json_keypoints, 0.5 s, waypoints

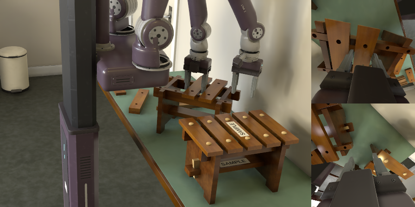R 401 -217 253, 0 1 -100, 72 -70 -1, 56. L 302 -34 202, 0 1 -100, -71 70 1, 56. Base. Camera -400 -1426 842, 33 85 -42, 94 -34 5
{"right": {"points": [400.8, -217.9, 372.9, 373.4, -190.2, 253.2, 428.2, -243.6, 252.7]}, "left": {"points": [302.1, -35.5, 321.5, 274.9, -7.7, 201.8, 329.1, -61.2, 201.3]}, "base": [0.0, 0.0, 0.000]}

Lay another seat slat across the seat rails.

{"right": {"points": [400.6, -217.7, 373.1, 373.2, -190.2, 253.2, 427.9, -243.5, 252.9]}, "left": {"points": [301.7, -34.6, 379.7, 274.5, -6.9, 259.9, 328.7, -60.4, 259.5]}}
